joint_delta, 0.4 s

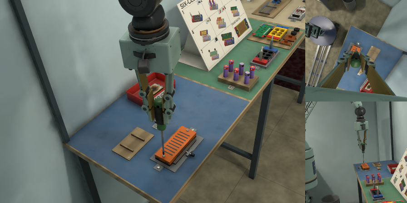R joints -12 32 127 -4 22 -92, 609 109 200, -1 -3 -100, 95 30 -2, 30. Torso joints 220. Base. Camera 186 601 771, 52 -58 -63, -78 -61 -8

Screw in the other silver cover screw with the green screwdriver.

R498499501494493136470 B500500500
